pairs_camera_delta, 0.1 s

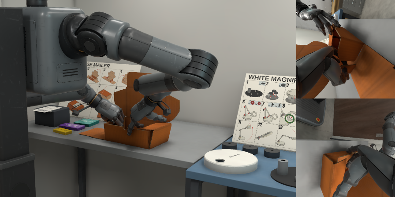R -7 105 1632, 24 56 80, -96 28 8, 96, tips 15 -26 116, 30 118 117, 6 64 126, -13 40 67. L -125 121 1795, 37 68 64, -81 -11 58, 0, tips 17 -38 107, 24 -52 109, 6 -45 63, -14 -43 57. Base. Camera 494, 1 -98 -19

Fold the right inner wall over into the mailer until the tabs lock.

R: position x=+2 y=+4 z=-3 rotation rx=+6.6 ry=+1.9 rz=+4.7 thumb thumb_x=+0 thumb_y=+1 thumb_z=+0 index index_x=+0 index_y=-3 index_z=+2 middle middle_x=+0 middle_y=+0 middle_z=+0 ring ring_x=+0 ring_y=+0 ring_z=+0 | L: position x=+0 y=+1 z=+0 rotation rx=+0.2 ry=+0.0 rz=+0.2 thumb thumb_x=+7 thumb_y=-18 thumb_z=-11 index index_x=-1 index_y=+14 index_z=-11 middle middle_x=+0 middle_y=+0 middle_z=+1 ring ring_x=+0 ring_y=+0 ring_z=+0 | base forward=+0 left=+0 turn_left=+0.0
